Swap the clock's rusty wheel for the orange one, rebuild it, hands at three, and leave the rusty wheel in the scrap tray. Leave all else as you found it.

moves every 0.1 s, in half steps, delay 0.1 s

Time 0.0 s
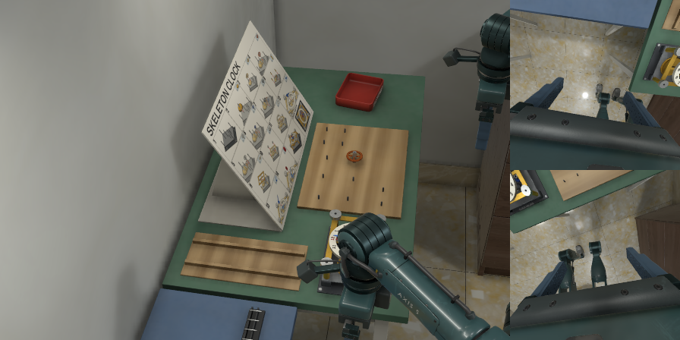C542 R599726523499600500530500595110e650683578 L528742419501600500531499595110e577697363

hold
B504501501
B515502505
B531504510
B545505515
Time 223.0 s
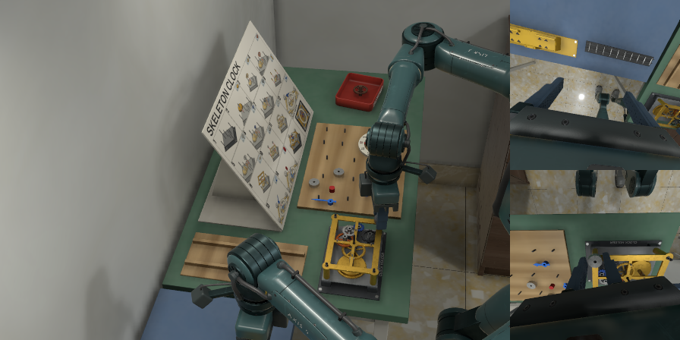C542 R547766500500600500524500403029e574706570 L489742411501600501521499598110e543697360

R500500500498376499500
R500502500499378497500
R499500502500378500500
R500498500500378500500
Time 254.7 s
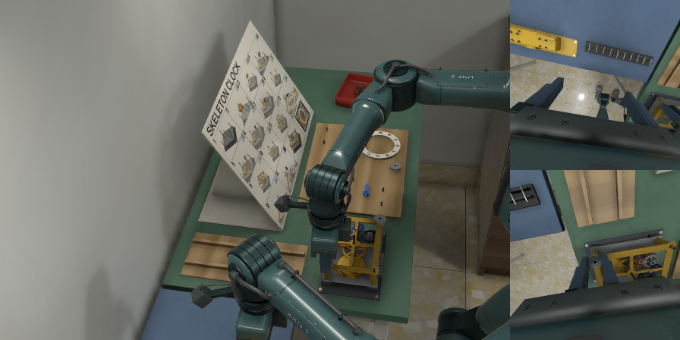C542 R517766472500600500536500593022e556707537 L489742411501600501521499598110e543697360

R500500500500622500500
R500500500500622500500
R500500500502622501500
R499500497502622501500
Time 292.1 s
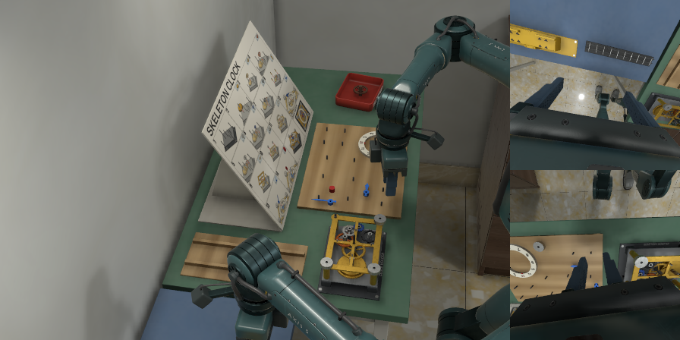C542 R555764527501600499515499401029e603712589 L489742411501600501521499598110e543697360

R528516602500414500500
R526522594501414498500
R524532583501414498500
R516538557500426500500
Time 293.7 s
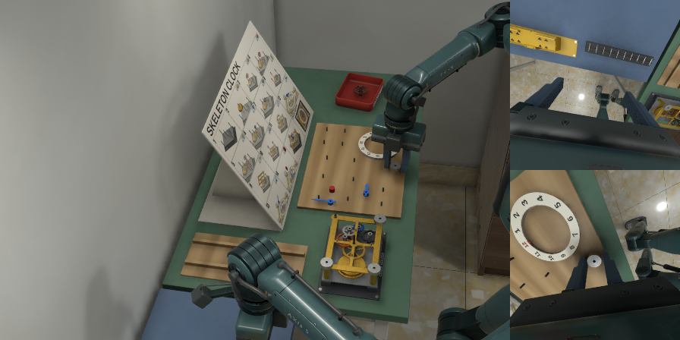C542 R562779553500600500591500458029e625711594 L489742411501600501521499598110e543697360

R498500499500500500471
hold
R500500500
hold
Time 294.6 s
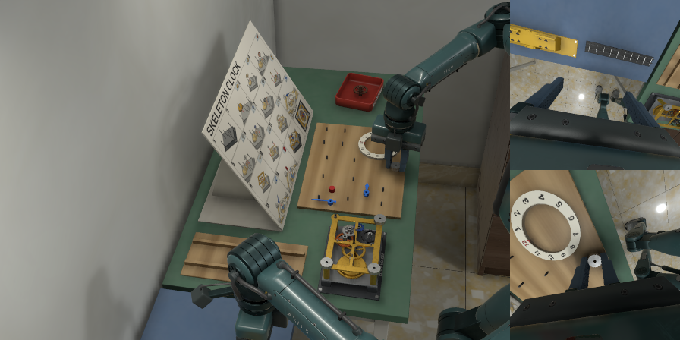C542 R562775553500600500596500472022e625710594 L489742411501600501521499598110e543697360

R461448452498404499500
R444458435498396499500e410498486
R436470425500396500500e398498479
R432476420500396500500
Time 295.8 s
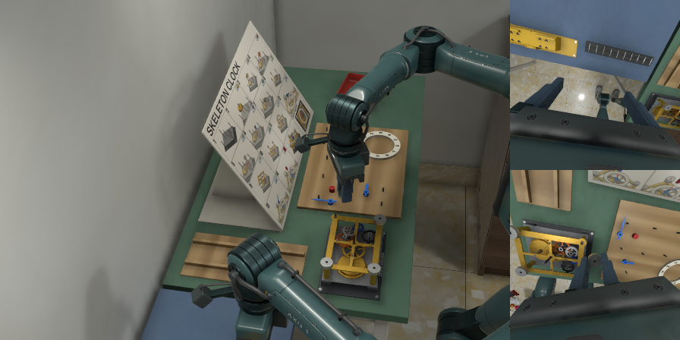C542 R527758508500600500462500593022e571709566 L489742411501600501521499598110e543697360

R488530485499436502500
R498522499499464502500
hold
hold
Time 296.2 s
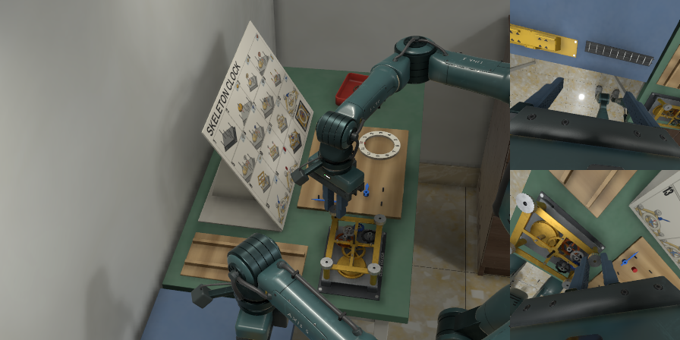C542 R524763505499600500429500571022e570711565 L489742411501600501521499598110e543697360

hold
hold
R502502501500498500500
R503504499
R503508499
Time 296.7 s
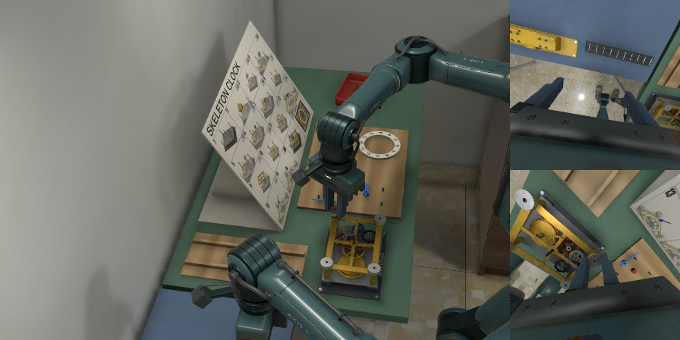C542 R524763505499600500429500570022e570711565 L489742411501600501521499598110e543697360

R502508501
R500508500501500498500
R500508500
R500510500
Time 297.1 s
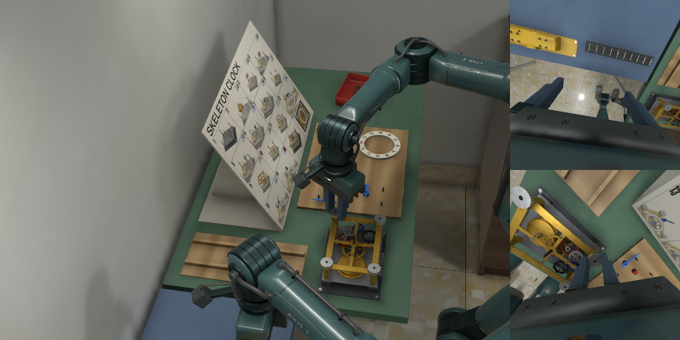C542 R524765505500600500429500570022e570712565 L489742411501600501521499598110e543697360

R500508500
hold
hold
R500504500500550500500
R500502500500600500500
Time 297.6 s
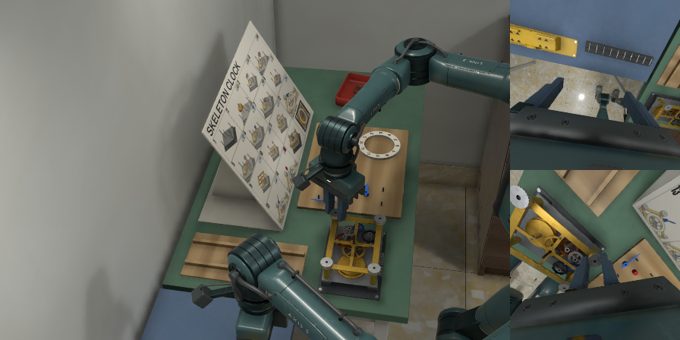C542 R524765505500600500431500573022e570713565 L489742411501600501521499598110e543697360

R500502500500622500500
R500502500500622500500
R500502500502624501500
R500502500502624501500
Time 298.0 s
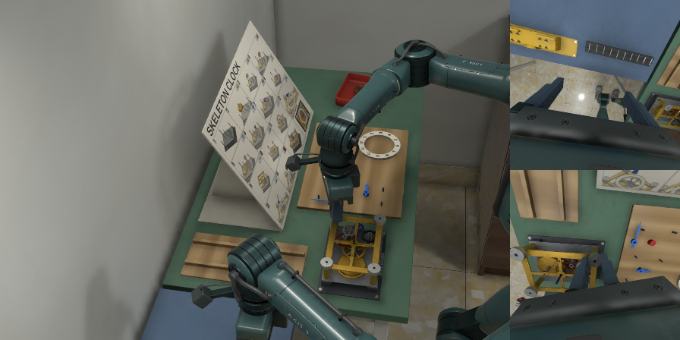C542 R524765505500600500499500600022e570714564 L489742411501600501521499598110e543697360

R500502500502624501500
R500502500502622501500
R500502500502622501500
R499502502502622501500
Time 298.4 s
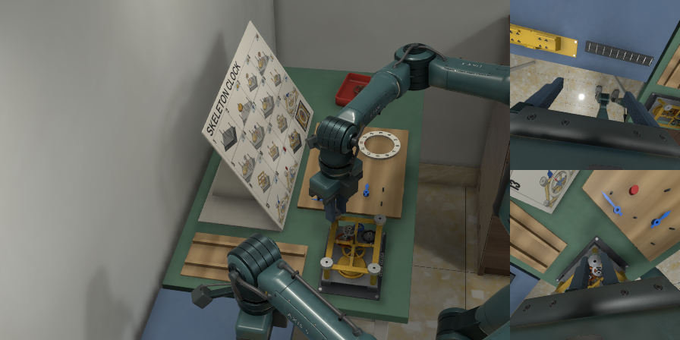C542 R524765505500600500579500562022e570716564 L489742411501600501521499598110e543697360

R499502502502624501500
R499502502502624501500
R501502503502622501500
R501502503502622501500
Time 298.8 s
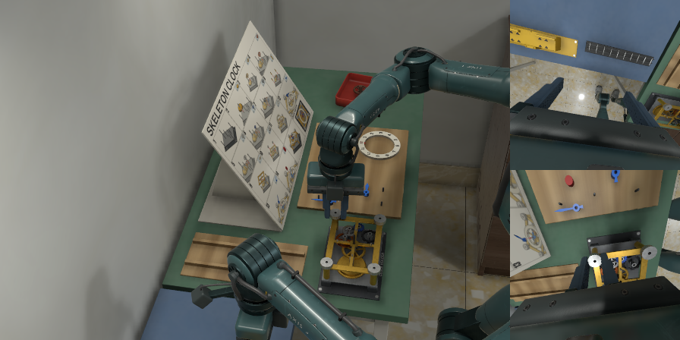C542 R524765505500600500594500466022e571718564 L489742411501600501521499598110e543697360

R502502501502622501500
R502502501502624501500e501504498
R502502501502622501500
R502502501500622500500
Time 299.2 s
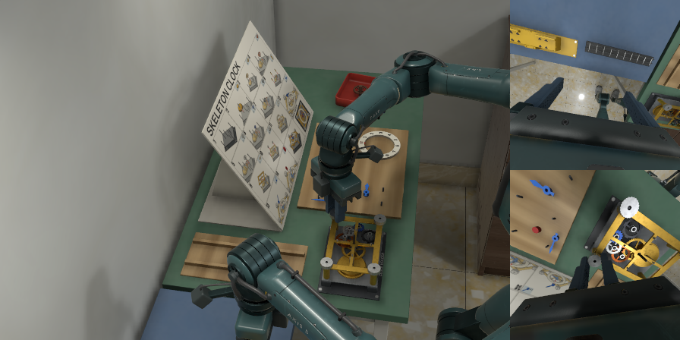C542 R524765505500600500532500405022e571720563 L489742411501600501521499598110e543697360

R502502501501622498500
R502502501501622498500
R502502501502622501500
R503502499502622501500
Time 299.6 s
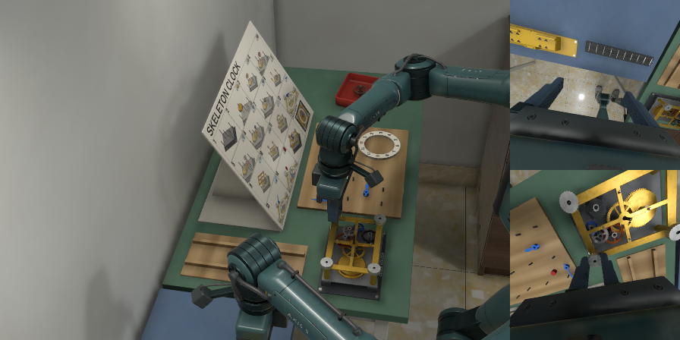C542 R524765505500600499447499415022e571723563 L489742411501600501521499598110e543697360

R503502499500622500500e500500500
R503502499500622500500
R503502499500622500500e502502501
R503502499500614500500
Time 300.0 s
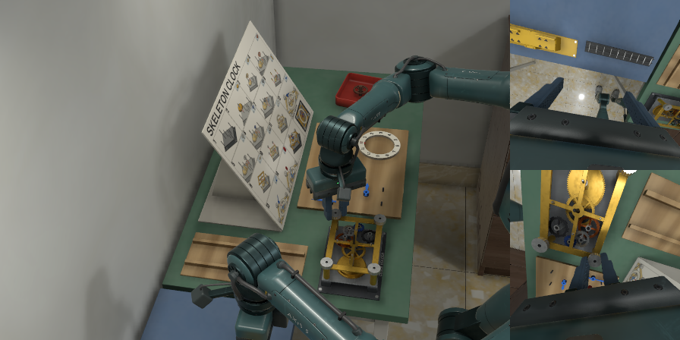C542 R524765505500600500401500489022e571723563 L489742411501600501521499598110e543697360

R501502498500572500500
R501502498500528500500
hold
hold
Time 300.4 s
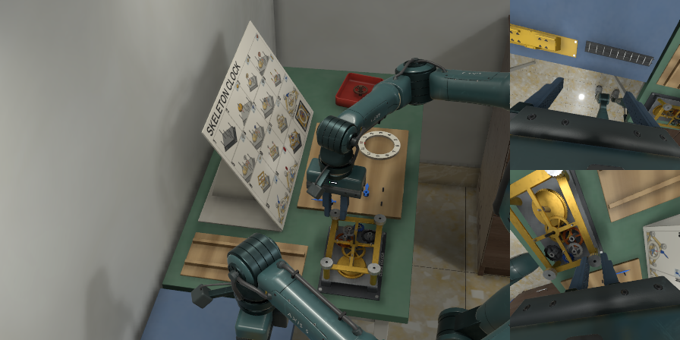C542 R524765505500600500405500532022e571724562 L489742411501600501521499598110e543697360

R500500500500468500510
R500500500500434500507
R500500500500404500500
R500498500498388499500
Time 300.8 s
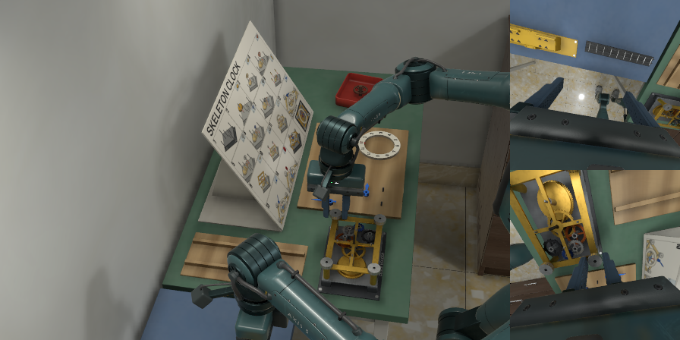C542 R524765505500600500400500502029e571723563 L489742411501600501521499598110e543697360

R500498500499380497500
R500500500500378500500
R501500498500378500500
R500500500500378500500
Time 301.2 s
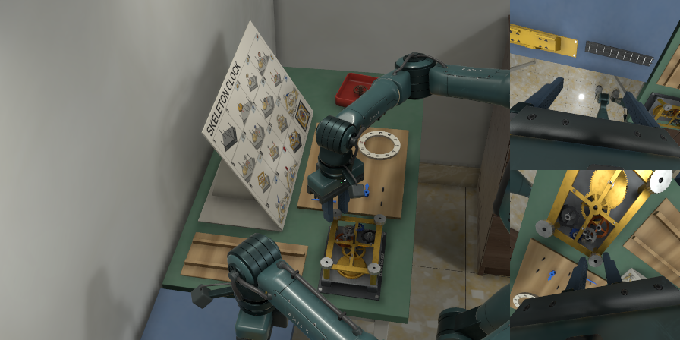C542 R524765505500600500427500431029e571720563 L489742411501600501521499598110e543697360

R498500499498378499500
R500500500498378499500
R500500500500378500500
R500498500500380500500
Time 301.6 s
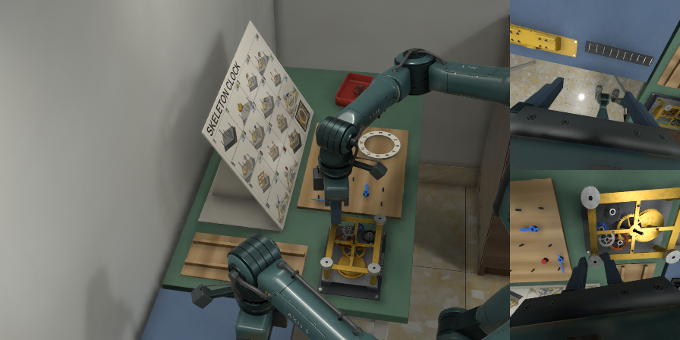C542 R524765505501600500508500400029e571718564 L489742411501600501521499598110e543697360

R500500500498378499500
R500500500498378499500
R499500502500378500500
R500500500500378500500
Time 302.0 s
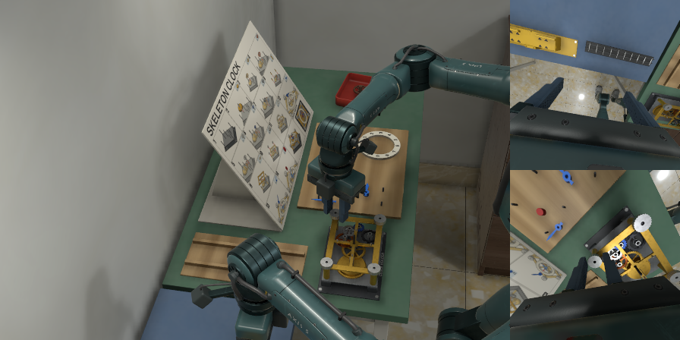C542 R524765505500600500589500454029e570715564 L489742411501600501521499598110e543697360

R500500500498378499500
R500500500498378499500
R500500500500378500500
R500500500500378500500
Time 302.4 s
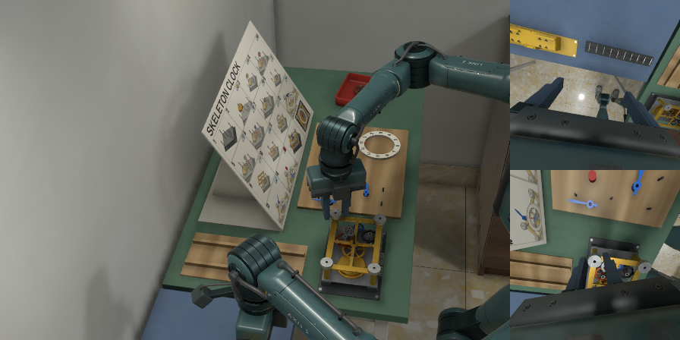C542 R524765505500600500595500530029e570714564 L489742411501600501521499598110e543697360

R500500500500378500500
R500500500498378499500
R500500500499376497500
R500500500500376500500
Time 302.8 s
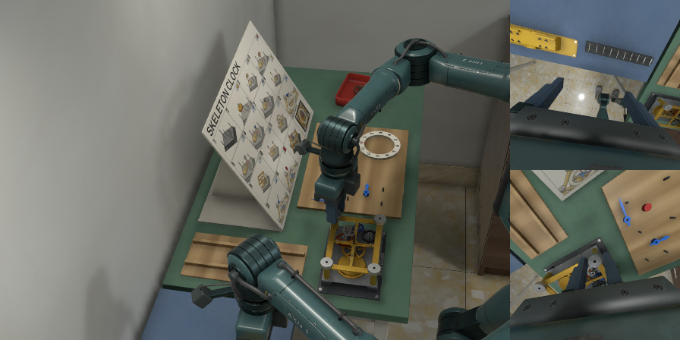C542 R524765505500600500537500593029e570713565 L489742411501600501521499598110e543697360

R500500500500378500500
R499500502500388500500
R500500500500428500500
R500500500500472500500
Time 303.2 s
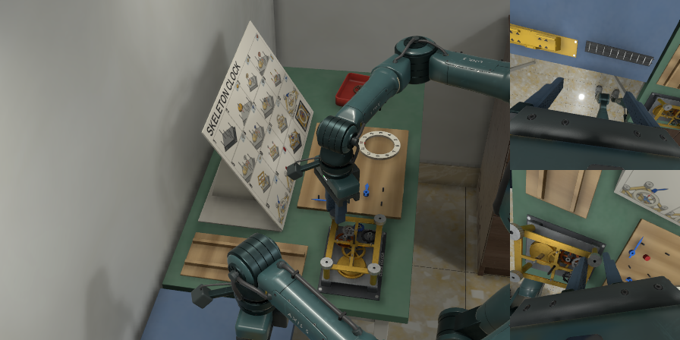C542 R524765505500600500452500588029e570711565 L489742411501600501521499598110e543697360

hold
hold
R500500500500532500471
R500500500500566500500
